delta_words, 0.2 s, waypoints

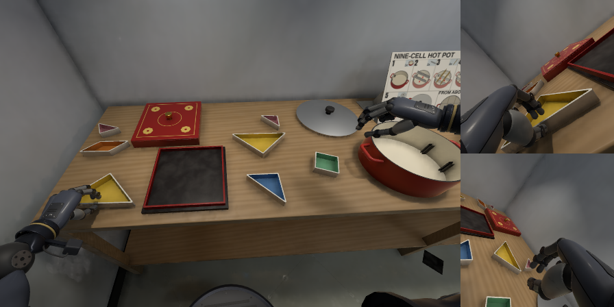R 373 333 391, -37 87 33, -65 -50 58, 15, tips 15 32 125, 24 62 126, 6 62 125, -10 40 66, -21 39 60. L -418 522 271, -1 87 50, 3 50 -87, 16, tips 15 -32 124, 24 -62 125, 7 -62 125, -10 -40 66, -22 -39 60. Base. Camera 559, 0 74 67, 100 0 0

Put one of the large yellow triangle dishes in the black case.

R right 0t500500500i500500500m500500500l500500500 L down 8 ccw 1 open 1t500500500i500500500m500500500r500500500l501500500 B500500500
